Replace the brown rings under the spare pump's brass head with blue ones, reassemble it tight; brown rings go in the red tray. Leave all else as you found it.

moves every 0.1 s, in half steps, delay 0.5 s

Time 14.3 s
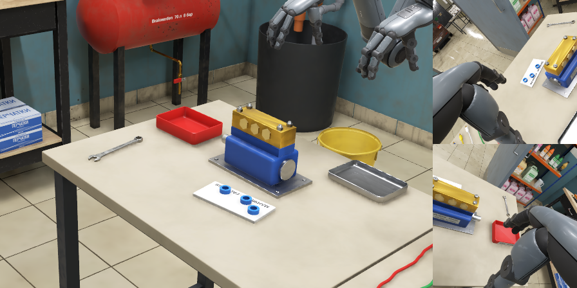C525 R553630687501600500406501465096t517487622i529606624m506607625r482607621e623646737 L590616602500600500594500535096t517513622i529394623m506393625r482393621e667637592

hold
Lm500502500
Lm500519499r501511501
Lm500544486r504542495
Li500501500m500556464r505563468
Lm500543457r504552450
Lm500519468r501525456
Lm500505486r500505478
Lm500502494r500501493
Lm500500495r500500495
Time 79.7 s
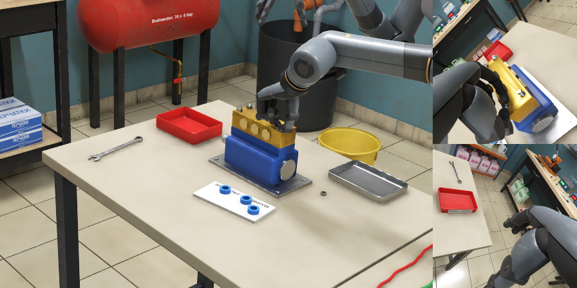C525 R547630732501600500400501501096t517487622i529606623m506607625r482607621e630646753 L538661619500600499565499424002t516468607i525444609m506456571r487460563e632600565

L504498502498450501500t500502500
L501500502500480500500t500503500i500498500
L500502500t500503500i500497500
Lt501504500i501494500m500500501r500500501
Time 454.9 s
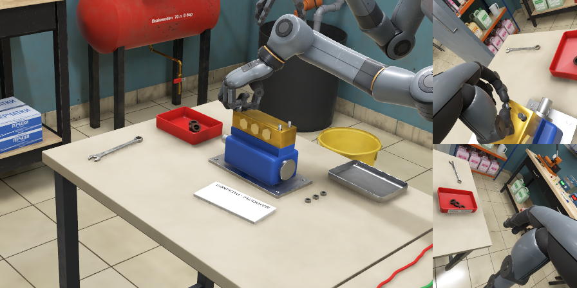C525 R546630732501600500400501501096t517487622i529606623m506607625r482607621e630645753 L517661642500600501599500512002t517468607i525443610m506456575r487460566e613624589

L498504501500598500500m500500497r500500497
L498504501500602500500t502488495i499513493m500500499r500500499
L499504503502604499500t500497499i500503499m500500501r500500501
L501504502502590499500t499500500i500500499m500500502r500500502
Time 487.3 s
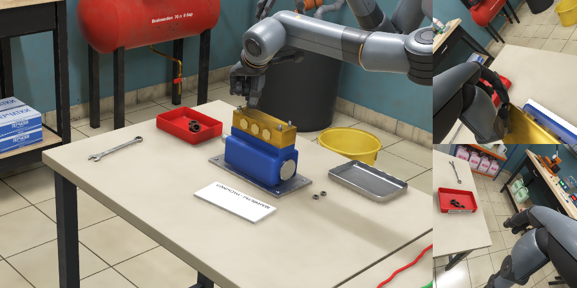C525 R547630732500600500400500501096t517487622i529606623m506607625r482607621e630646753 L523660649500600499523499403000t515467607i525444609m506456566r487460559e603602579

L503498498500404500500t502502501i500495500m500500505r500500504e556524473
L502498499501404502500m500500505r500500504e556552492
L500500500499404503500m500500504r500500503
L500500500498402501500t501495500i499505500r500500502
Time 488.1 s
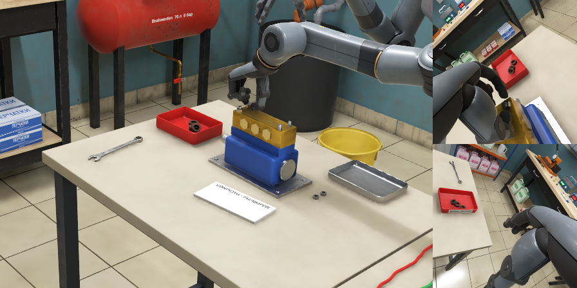C525 R546630732501600500400501501096t517487622i529606623m506607625r482607621e630646753 L523661648501600500576499435009t516472608i526436609m506457573r487460565e610607577

L501500502498458501500i500501500
L500502500498510501500t501498498i500504497m500500499r500500499
L500502500500562500500t501496498i500504497m500500498r500500498
L499500498500594500500t501493498i500506497m500500497r500500497e515446435
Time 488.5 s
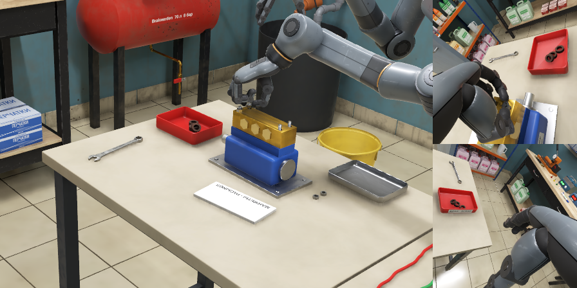C525 R547630732501600500400501501096t517487622i529606623m506607625r482607621e630646753 L523660647501600500600499504002t517468608i525441609m506457575r487460567e614620584

L499500498500602500500m500500497r500500497
L499502498500602500500t500494498i499507496m500500497
L497502499502602499500t500494498r500499498
L496502498502600499500t500493498i499508496m500500498r500499498
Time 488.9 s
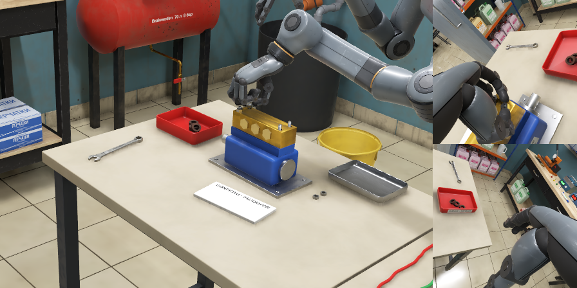C525 R546630732501600500400501501096t517487622i529606623m506607625r482607621e630646753 L523661648500600500598500519002t517469607i525443609m506457574r487460566e612625591

L495502499500598500500i499509495
L495502499501598502500t501496499i500505498
L495502499503600501500t500499500i500501500m500500501r500501501
L496500500502584499500t500501500i500499500
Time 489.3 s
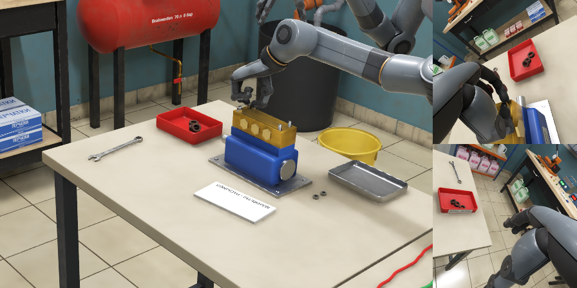C525 R547630732500600500400500501096t517487622i529606623m506607625r482607621e630646753 L523660648500600499585499447001t517467607i525443609m506456570r487460563e613613579

L496502500502546499500t499502500i500498500
Lt499503500i500497500
Lt500504500i500497500
Li500496500
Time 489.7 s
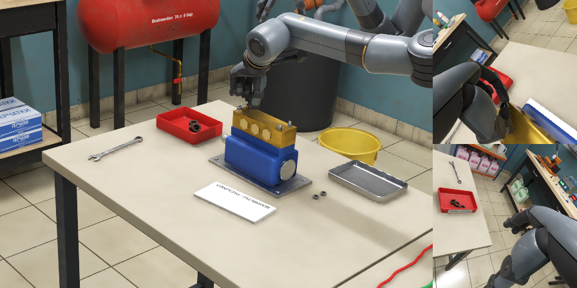C525 R547630732500600500400500501096t517487622i529606623m506607625r482607621e630646753 L523660648500600499528499404001t518467607i525443609m506456569r487459561e604603579

Lt500501500i500496499m500500502r500500502
L498500501500502500500m500500503r500500503
Lt500500501i500498500m500500503r500500503
Lm500500503r500500502
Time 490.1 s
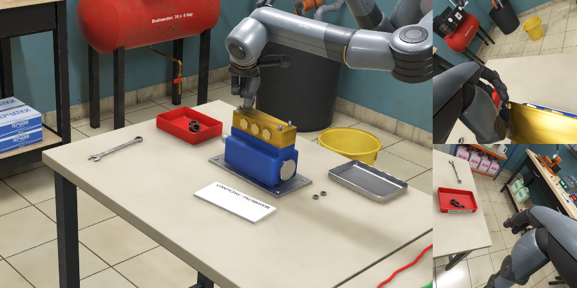C525 R546630732501600500400501501096t517487622i529606623m506607625r482607621e630646753 L522661649500600500499500400004t517470607i525441609m506456570r487460562e597603584

L502498499500480500500
L499500498498440501500r500500501
L500502496498412501500
L503500498500404500500e559522469
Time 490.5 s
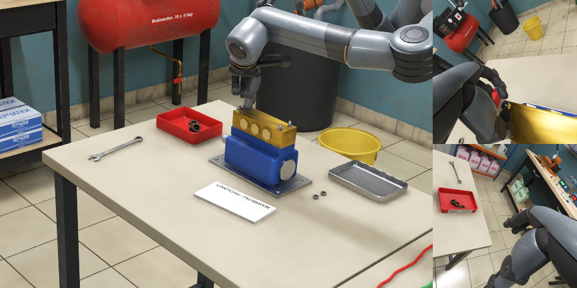C525 R546630732501600500400501501096t517487622i529606623m506607625r482607621e630646753 L522661649500600500498500400008t517471607i525437609m506457572r487460565e597603585

L503498501501402502500e557546486
L501498502501400502500
L500498500501398502500t500496500i499505500
L502500499498398501500t500495500
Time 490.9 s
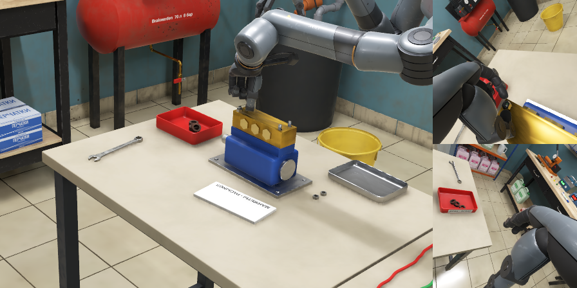C525 R546630732501600500400501501096t517487622i529606623m506607625r482607621e630646753 L522661648500600499527499404009t517472608i525436609m506457575r487460566e600602581

L502500499498398501500i499505500
L502500499498398501500i499505500
L503500501498412501500t500503500i499505500
L501500502498450501500t501501499i500502499
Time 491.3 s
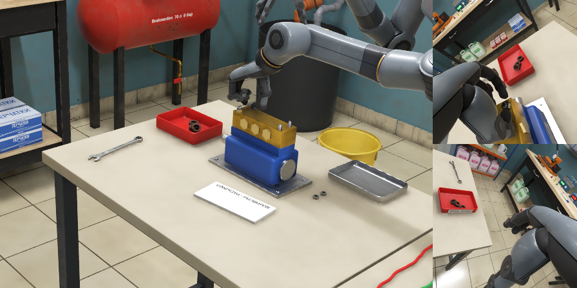C525 R547630732501600500400501501096t517487622i529606623m506607625r482607621e630646753 L523661648501600499579499439009t517472608i525436609m506457575r487460567e612610578

L500502500497498499500t501497498i500503497m500500499r500500499
L500502500499552498500t501495498i500504497m500500498r500500498
L500500500500588500500m500500497
L499500498501602502500t501495498i500505498r500499498
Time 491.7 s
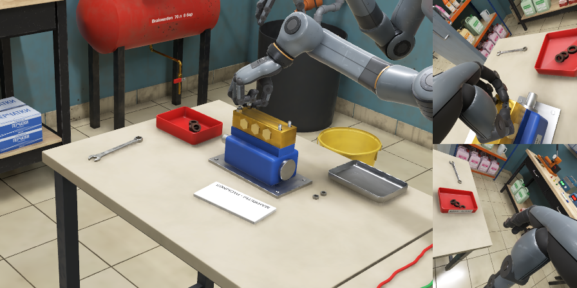C525 R547630732500600500400500501096t517487622i529606623m506607625r482607621e630646753 L523660647501600501599499517002t517468608i525442610m506457575r487460567e613623587

L497502499500602500500t500495498m500500498r500499498
L497502499500602500500t500494498i499507497m500500498
L497502499502600499500r500500498
L497502499502598499500t501493498i499507496
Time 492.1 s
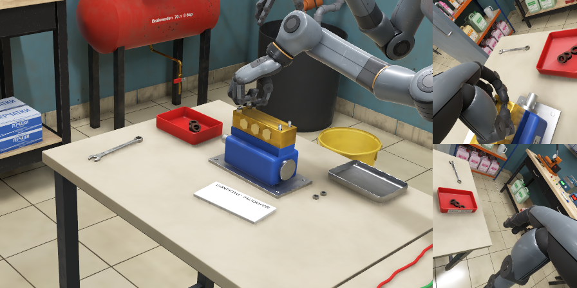C525 R546630732501600500400501501096t517487622i529606623m506607625r482607621e630646753 L523661648501600500600499505002t517469607i525444609m506456573r487460565e613624589

L497502499502598499500t501495498i500505497
L497502499502600499500t500499500i500501500r500500501
L496500500503590501500t500501500i500499500m500500501
L496500500503554501500t500502500i500498500
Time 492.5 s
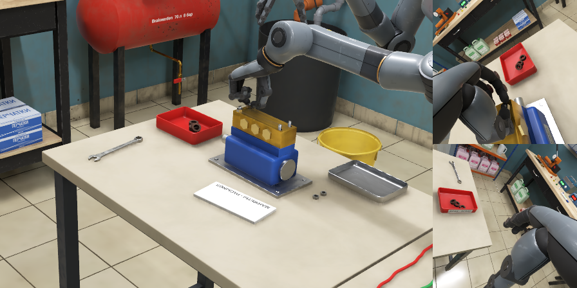C525 R547630732500600500400500501096t517487622i529606623m506607625r482607621e630646753 L523661648500600499576499435002t517468607i525444609m506456571r487459563e612611578

L497502499502508499500t500503500i500498500
L501502497499454498500t500504500i500497500
L502500496499416498500t500504500i500496500
L502498496500404500500t500502500
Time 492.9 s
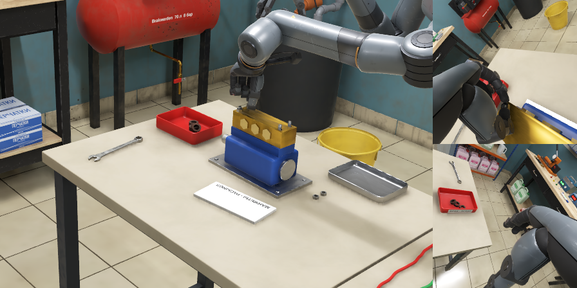C525 R547630732500600500400500501096t517487622i529606623m506607625r482607621e630646753 L523660649500600499515499401002t517468607i525443609m506456570r487459562e602604581

L502498499501402502500t500499500i500496500m500500501r500500501
L501500502501402502500m500500502r500501502e544536492
L501500502500402500500t500498501i499503500m500500504r500501503
L503498501498402501500t500496501i499505500
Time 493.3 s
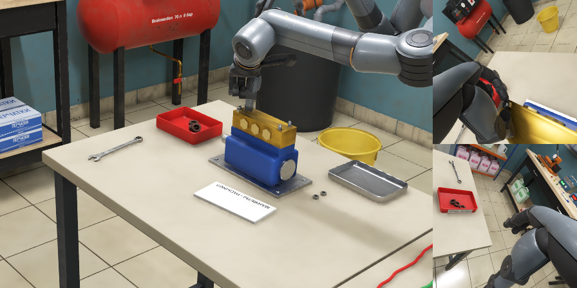C525 R546630732501600500400501501096t517487622i529606623m506607625r482607621e630646753 L522661648500600499523499403007t517471607i525440609m506456571r487459563e600604582

L503498501499400503500r500500502
L503500501499398503500t500496500i499505500
L502500499498404501500i499505500
L502500499498438501500t500502500i499505500
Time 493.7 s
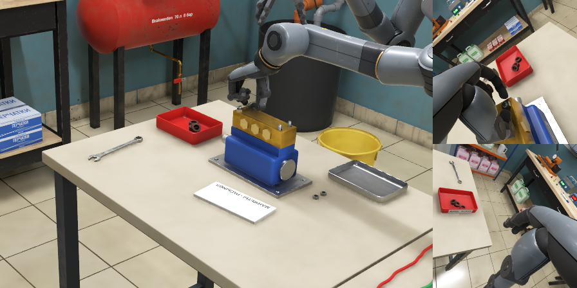C525 R546630732501600500400501501096t517487622i529606623m506607625r482607621e630646753 L522661648501600500582499443008t517471607i525436609m506457572r487460564e610607577

L501500502497482499500t501498498i500504497m500500499
L500502500499536498500t502490495i499509493m500500497r500500497
L500502500500580500500t503483491i499514489
L499500498500598500500m500500497r500500497e513440436
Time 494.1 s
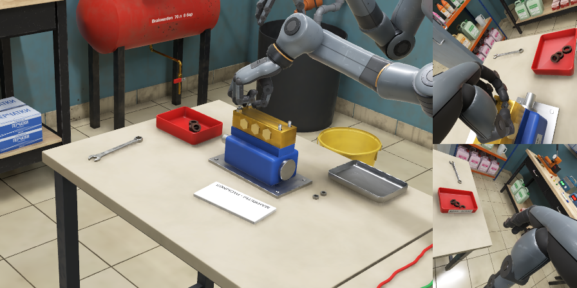C525 R547630732501600500400501501096t517487622i529606623m506607625r482607621e630646753 L523661647500600501599499513002t517468608i525442609m506457575r487460567e613620585

L498500501500602500500t503483492i499516489m500500497r500500497
L498502501500600500500m500500497r500500497
L498502501503598501500m500500497r500500497
L497502499502596499500m500500497r500500497
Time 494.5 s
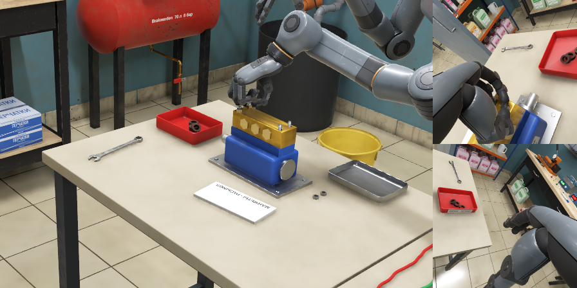C525 R546630732501600500400501501096t517487622i529606623m506607625r482607621e630646753 L523661648501600500599499510001t517468607i525444609m506456573r487460565e612623588

L497502499500596500500t502485493i499514490
L497502499501600502500t501494497i500506496m500500501r500499500
L496502500503598501500t500501500i500499500r500500502
L497500502502570499500t500502500
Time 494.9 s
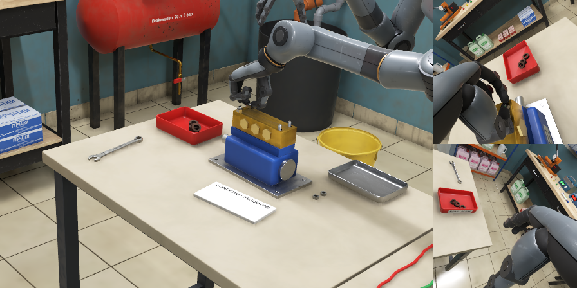C525 R547630732500600500400500501096t517487622i529606623m506607625r482607621e630646753 L523661648501600499580499440001t517467607i525444609m506456570r487460562e612610578

L498500501502532499500t499503500i500498500
Lt499503500i500498500
Lt500505500i501495500
L500498500t500503501i500493500m500500503r500500503
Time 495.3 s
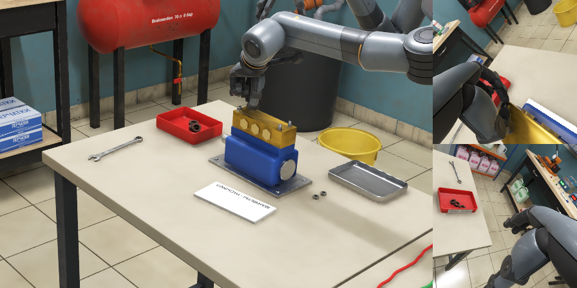C525 R547630732500600500400500501096t517487622i529606623m506607625r482607621e630646753 L523661649500600499521499402001t517467607i525443609m506456568r487459560e602601579

Lt500500501i500495500m500500504r500500504
Lt500499501i500498500m500500504r500500504
Lm500500503
L500500500500484500500
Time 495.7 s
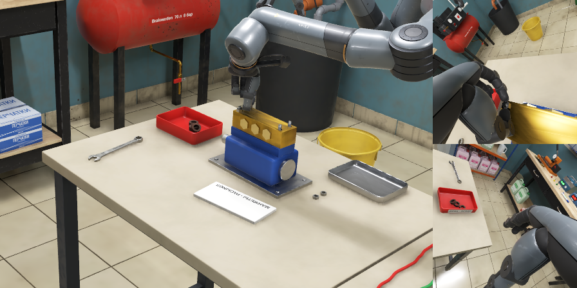C525 R546630732501600500400501501096t517487622i529606623m506607625r482607621e630646753 L522661649500600500498500400005t517470607i525441609m506456569r487460561e597602584

L501500497498444501500r500500501
L501502495498412501500
L505500497500404500500e559520467
L504498500500404500500e556544485
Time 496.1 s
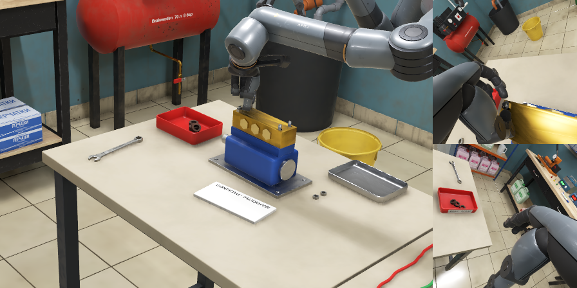C525 R546630732501600500400501501096t517487622i529606623m506607625r482607621e630646753 L522661649500600500498500400009t517471608i526436609m506456573r487460565e597602585

L501498502501402502500
L500500500499402503500t500497500i499503500
L502500499499402503500t500496500i499505500
L502498499498400501500
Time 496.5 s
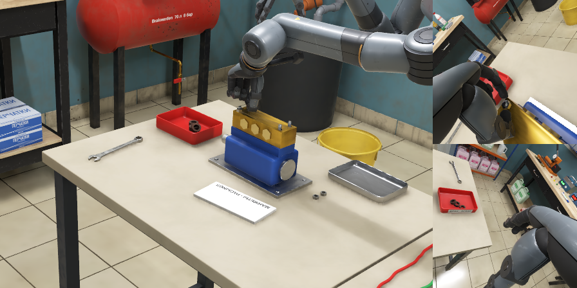C525 R546630732501600500400501501096t517487622i529606623m506607625r482607621e630646753 L522661648500600499542499409009t517471608i526436609m506457574r487460566e603601579

L502498499498396501500t500497500i499505500
L502500499498406501500i499505500
L502500499498442501500t500503500i499505500
L500500500498488501500t501498498i500504497
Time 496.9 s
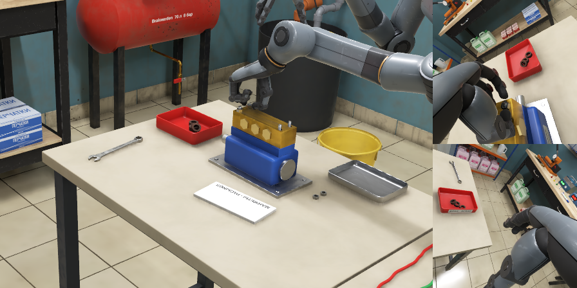C525 R546630732501600500400501501096t517487622i529606623m506607625r482607621e630646753 L523661648501600500591499460007t517470608i525437609m506457574r487460567e613611578

L500502500500542500500t502490495i499509493m500500498r500500497
L500502500500584500500t503483491i499514489m500500497
L499500498500600500500t503484492r500500497e508438437
L497500499500602500500t503483492i499516489m500500497r500500497
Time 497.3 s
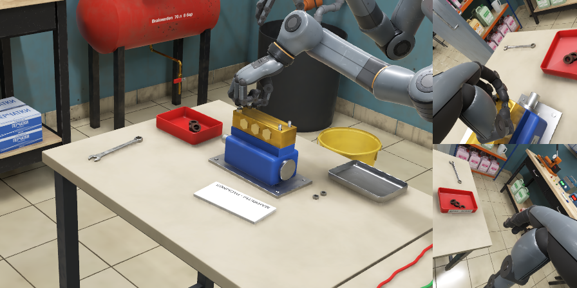C525 R546630732501600500400501501096t517487622i529606623m506607625r482607621e630646753 L523661648500600501596499527002t517468608i525442610m506457574r487460567e612624589

L497502499500600500500m500500497r500500497
L497502499500600500500t505482491i499517489m500500497r500500497
L496502498502600499500m500500497r500500497
L496502498502596499500t504486494i499513492
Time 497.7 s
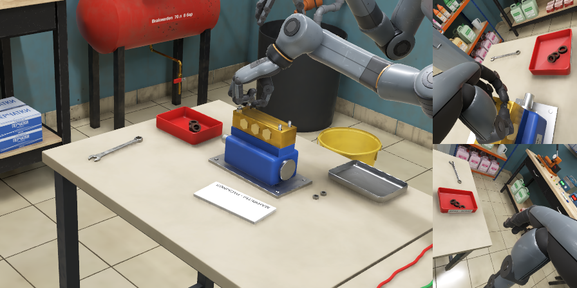C525 R547630732500600500400501501096t517487622i529606623m506607625r482607621e630646753 L523661648500600500599500489001t516468607i525443609m506456572r487460564e614621585

L497502499503598501500t501495498i499505497m500500501r500500501
L496500500503594501500t500501500i500499500
L496500500502562499500t499502500
L496500500500518500500t499503500i500498500
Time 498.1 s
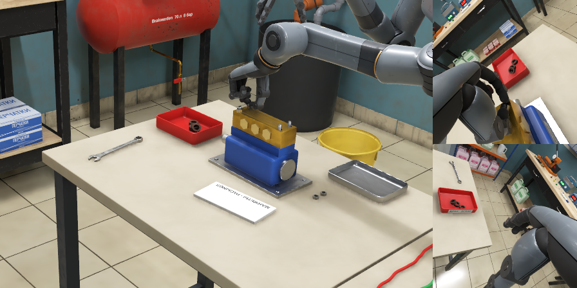C525 R547630732500600500400500501096t517487622i529606623m506607625r482607621e630646753 L523661648500600499572499431000t515467607i525444608m506456569r487460561e610607577

L499502498500464500500t499503500i500497500
L502502496499420498500t500504500i500496500
L504500495500404500500t501502500i501495500m500500501r500500501e555506460
L503498498501404502500t502501501m500500503r500500503e559534478
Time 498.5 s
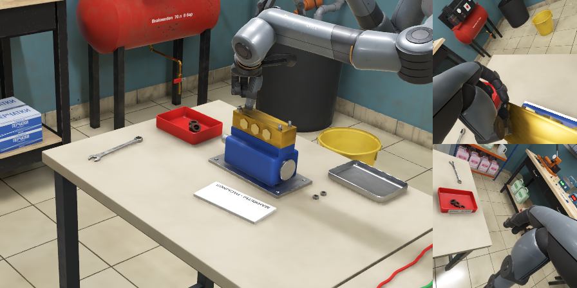C525 R547630732500600500400500501096t517487622i529606623m506607625r482607621e630646753 L522661649499600500504500400001t515467607i525443609m506456569r487460561e599602582

L501498502501404502500m500500504r500500504
L501498502500402500500t502499501i500502500m500500505r500500505
L500498500498400501500t501495500i499505500e526566528
L502498499499400503500
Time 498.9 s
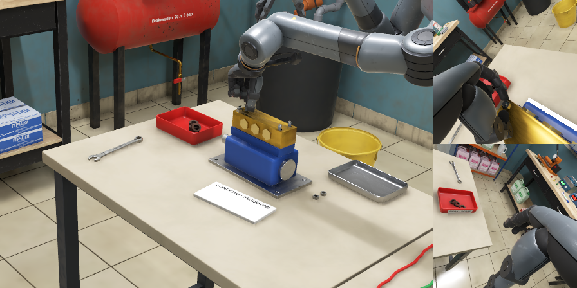C525 R546630732501600500400501501096t517487622i529606623m506607625r482607621e630646753 L522661648501600499537499407007t515471607i525439609m506456569r487460561e602602580

L502500499498398501500i499505500
L502500499498400501500t500502500i499505500
L501498502498430501500i500501500
L501500502t502496498i500505497m500500499r500500499
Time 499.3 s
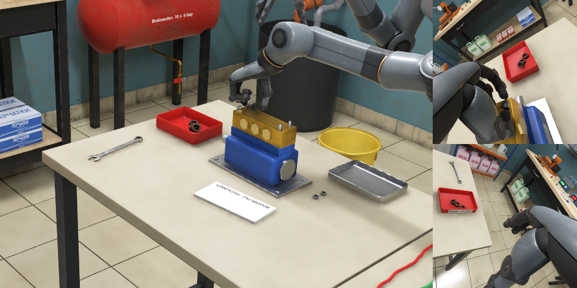C525 R546630732501600500400501501096t517487622i529606623m506607625r482607621e630645753 L523661648501600500589499455007t517471608i525438609m506457574r487460566e612610578

L500502500497528499500t502488494i499510492m500500497r500500497
L499500498500576500500i499510493e514458442
L498500497500596500500m500500497r500500497
L498500497500602500500t502487494i499511493m500500497r500500497
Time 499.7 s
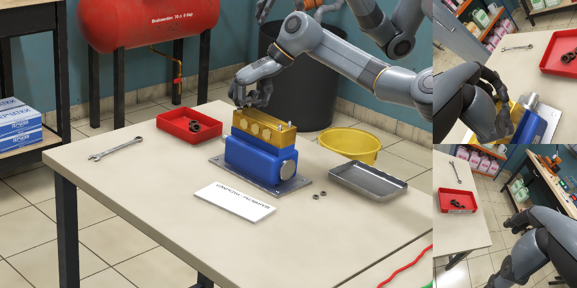C525 R547630732500600500400501501096t517487622i529606623m506607625r482607621e630646753 L523661647501600501598499518002t516468608i525442609m506456575r487460567e613624589

L496500498500602500500t502485493i499512492m500500497r500500497
L496500498501602502500t503484492i499514491m500500497r500500497
L495502496503598501500t503483492m500500497r500500497
L493502497502596499500t504485493i499513492
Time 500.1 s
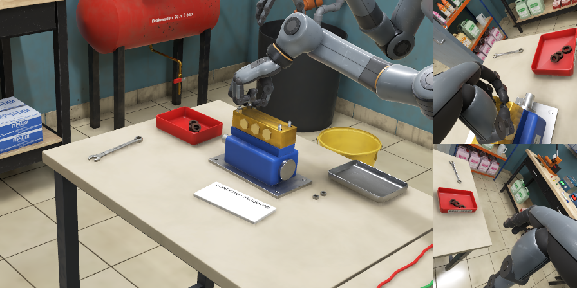C525 R547630732501600500400501501096t517487622i529606623m506607625r482607621e630646753 L523661648501600500600499495001t517468607i525444608m506456573r487460564e613622587

L492500498500598500500t502493497i500506496m500500499r500499500
L492500498501600502500t500501500i500500499m500500502r500500502
L491500501503574501500i500499500
L492500502503534501500t499503500i500498500
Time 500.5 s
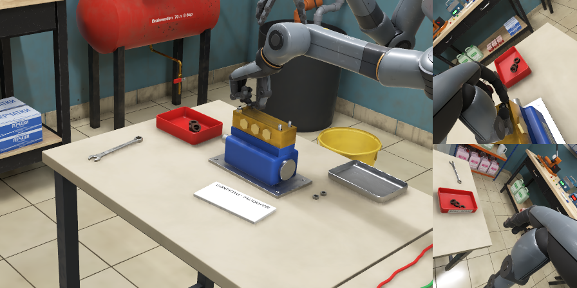C525 R547630732500600500400500501096t517487622i529606623m506607625r482607621e630646753 L523661649501600499576499435001t516468607i525444608m506456569r487460561e611609577

L498500501t499503500i500498500
Lt500504500i500496500
Lt500502500i500496500
Lt501501501i500496501m500500503r500500503
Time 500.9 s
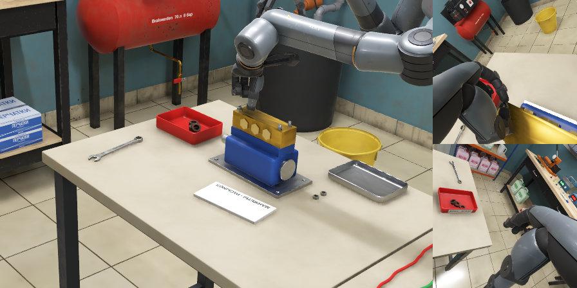C525 R547630732500600500400500501096t517487622i529606623m506607625r482607621e630646753 L523661649500600499507499400002t517468607i525443608m506456568r487459561e600603582

Lm500500504r500500504
L499500498499470498500m500500504r500500504
L500500496497428499500i500499500r500500503
L502500496498406501500m500500502
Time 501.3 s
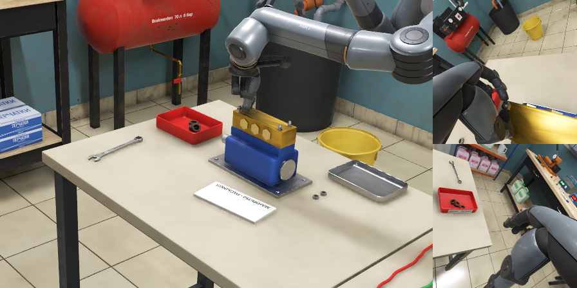C525 R546630732501600500400501501096t517487622i529606623m506607625r482607621e630646753 L522661649500600500499500400007t516471607i525440608m506456569r487460561e597603585

L504500500501404502500e561530473
L503498501501402502500e556552492
L500500500501400502500
L499498498499400503500t501495500i500505500
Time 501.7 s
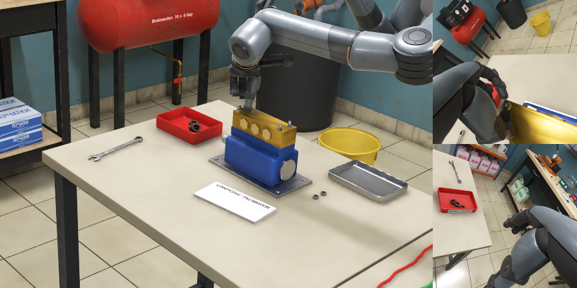C525 R546630732501600500400501501096t517487622i529606623m506607625r482607621e630646753 L522661648501600499515499401008t517472608i525437609m506456574r487460565e599603583

L502500499498398501500
L502498499498396501500i499505500
L502498499498398501500t500502500i500505500
L503500501498424501500i500505500
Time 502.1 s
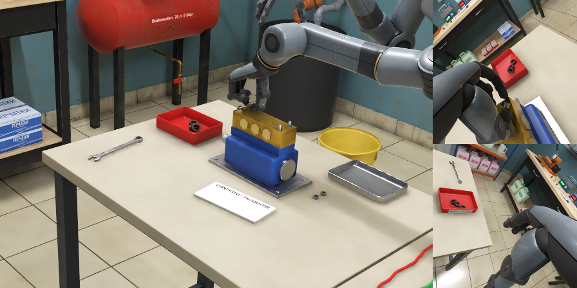C525 R547630732501600500400501501096t517487622i529606623m506607625r482607621e630646753 L523661648501600499577499436009t517472608i525436609m506456575r487460567e610608577

L501500502498464501500t500499498i500503498
L500502500497516499500i500502498m500500498r500500499
L500502500499566498500t501495499i500503498m500500497r500500498
L501500497500594500500
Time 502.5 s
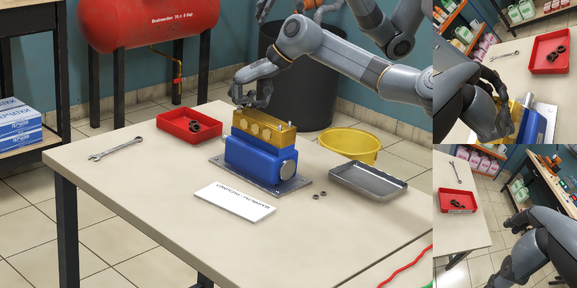C525 R547630732501600500400501501096t517487622i529606623m506607625r482607621e630646753 L523661647501600501600499506002t517468608i525441609m506456575r487460567e614621585

L499502498500602500500t500496499i499504498m500500498r500500498
L497502499500602500500t500496499i500506497m500500498r500499498
L497502499502602499500t500495499
L497502499503602501500i500507497m500500498r500500498
